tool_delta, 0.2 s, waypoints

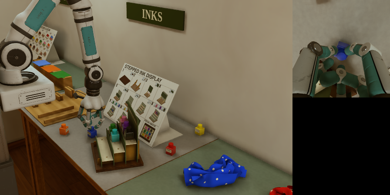R -249 693 1338, -9 100 -4, 99 9 14, 31, tips 0 -25 147, 23 -7 146, -12 -17 93, -15 20 146, -23 -8 147. Base. Camera 1617, 0 38 92, 100 0 0

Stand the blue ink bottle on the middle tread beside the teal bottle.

R500501511500500500501t500500500i500500500m500500500r500500500l500500500 B500500500
